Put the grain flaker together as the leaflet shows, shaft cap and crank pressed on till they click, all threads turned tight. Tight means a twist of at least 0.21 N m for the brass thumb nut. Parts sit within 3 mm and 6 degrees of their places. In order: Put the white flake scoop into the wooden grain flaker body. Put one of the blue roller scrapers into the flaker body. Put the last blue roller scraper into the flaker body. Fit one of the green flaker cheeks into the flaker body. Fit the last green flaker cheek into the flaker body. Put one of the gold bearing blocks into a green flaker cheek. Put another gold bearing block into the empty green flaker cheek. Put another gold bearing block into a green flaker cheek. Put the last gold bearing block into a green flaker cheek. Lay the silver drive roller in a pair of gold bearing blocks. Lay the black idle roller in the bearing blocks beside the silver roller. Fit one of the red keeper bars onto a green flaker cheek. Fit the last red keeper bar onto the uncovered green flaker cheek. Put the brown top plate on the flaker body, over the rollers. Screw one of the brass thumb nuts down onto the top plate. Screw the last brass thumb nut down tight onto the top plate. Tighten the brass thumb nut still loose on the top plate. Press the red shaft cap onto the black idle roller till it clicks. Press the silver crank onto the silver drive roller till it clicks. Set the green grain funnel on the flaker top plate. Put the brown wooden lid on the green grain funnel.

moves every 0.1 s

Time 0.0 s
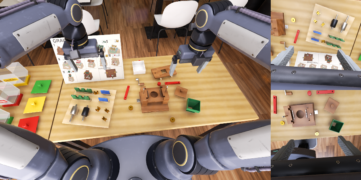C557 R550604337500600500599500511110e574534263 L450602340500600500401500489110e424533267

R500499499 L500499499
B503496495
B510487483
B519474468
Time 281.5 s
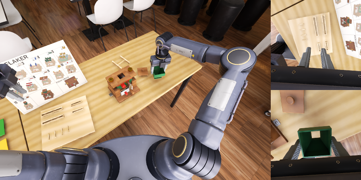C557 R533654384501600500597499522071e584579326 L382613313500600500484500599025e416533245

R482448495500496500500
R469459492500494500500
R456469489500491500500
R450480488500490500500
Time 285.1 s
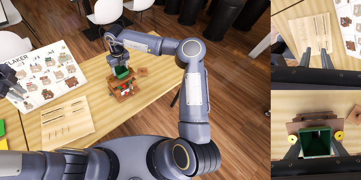C557 R476640371501600500580499560071e546578337 L382613313501600500484500599025e417533245

hold
hold
hold
R501497499
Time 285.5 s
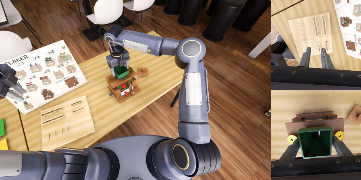C557 R476641371501600500580499560082e546578337 L382613313501600500484500599025e417533245

R501488499
R502479500500501501500
R510473508500504501500
R520473517500508500500
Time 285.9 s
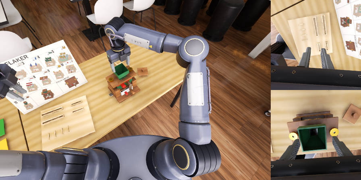C557 R478632373500600500583499556082e546576336 L382613313501600500484500599025e417533245

R529486527500512500500
R535502532500515500500
R539511535500516500500
R538512535500516500500
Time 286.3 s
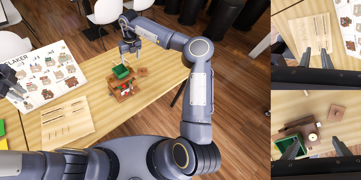C557 R490632385501600500592500540082e551577336 L382613313501600500484500599025e417533245

R538512535501516500500
R538514535501516500500
R535521532500515500500
R529530527500513500500
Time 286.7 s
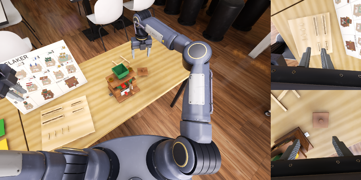C557 R507641401500600499599500516082e554583338 L382613313500600500484500599025e417533245

R520540519501509500500 L501500499
R513547510501505500500
R505550503
R502548500
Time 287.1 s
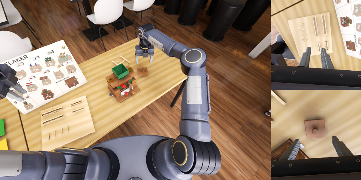C557 R512658405500600500600500509082e556593341 L382613313500600500484500599025e417533245

R500541499
R501529499
R500515499
hold
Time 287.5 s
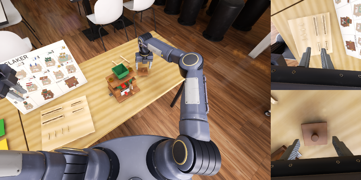C557 R512672405500600500600500509082e556599342 L382613313500600500484500599025e417533245

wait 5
R500499499
hold
hold
R500507499500500500460
R499515500500500500460
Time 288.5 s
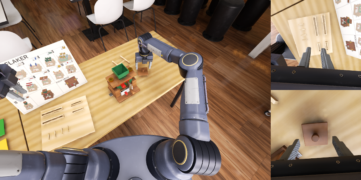C557 R511672406500600500600500509082e556600342 L382613313500600500484500599025e417533245

R500516500500500500460
R500511500500500500463
R501506499
hold
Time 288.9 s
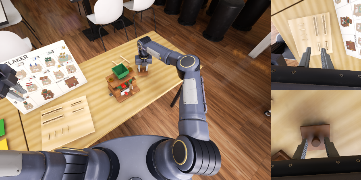C557 R511678406500600500600500509042e555603343 L382613313500600500484500599025e417533245

hold
R501499500500500500462
hold
R500499499
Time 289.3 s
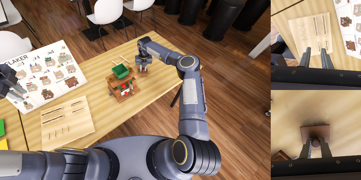C557 R511678406501600500600499509020e555603343 L382613313500600500484500599025e417533245

hold
hold
hold
R500483499
